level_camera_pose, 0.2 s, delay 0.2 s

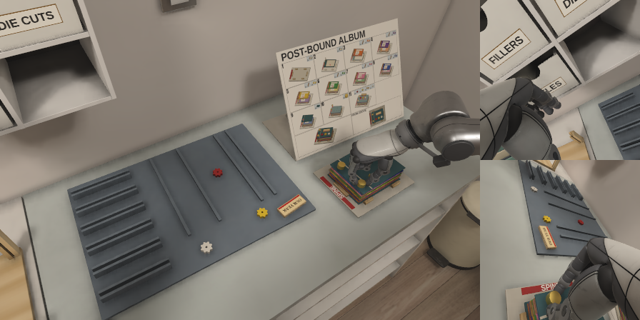R 297 625 503, 1 100 -1, -99 1 16, 6, tips 16 33 134, 17 63 135, 7 48 69, -11 45 61. L -336 307 266, 0 100 0, 65 0 -76, 104, tips 9 10 133, 25 -112 135, 7 -113 135, -11 -113 131. Base. Camera 1473, 0 74 67, 100 0 0
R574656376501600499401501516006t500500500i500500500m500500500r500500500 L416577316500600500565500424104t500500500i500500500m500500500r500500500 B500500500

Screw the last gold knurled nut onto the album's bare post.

R574656375499600499447500585000t501513496i501490496m500501499
